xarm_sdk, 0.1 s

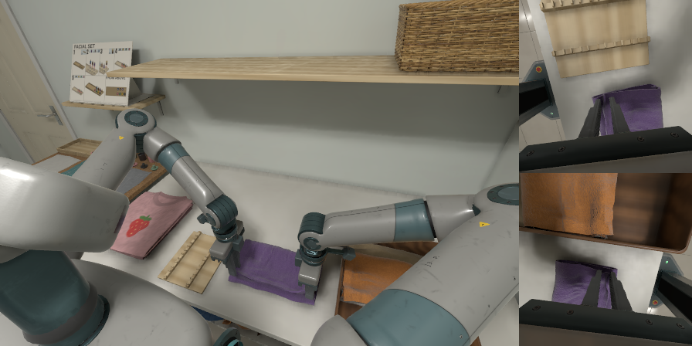R 436 -209 839, 4 0 -100, -100 0 -4, 20. L 430 40 839, 4 0 -100, 100 0 4, 20. Base. Camera 10 -264 1533, 76 34 -54, 37 -93 -7
right.set_servo_cartesian([435.6, -209.0, 839.0, -177.6, 0.0, -89.9])
right.set_gripper_position(131)
left.set_servo_cartesian([429.6, 40.4, 839.1, 177.4, -0.1, 89.9])
left.set_gripper_position(135)
base.move(0.0, 0.0, 0.0)

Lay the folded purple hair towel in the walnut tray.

right.set_servo_cartesian([421.5, -208.7, 838.0, -179.7, 0.0, -89.9])
left.set_servo_cartesian([415.4, 40.7, 838.4, 179.5, -0.2, 89.9])
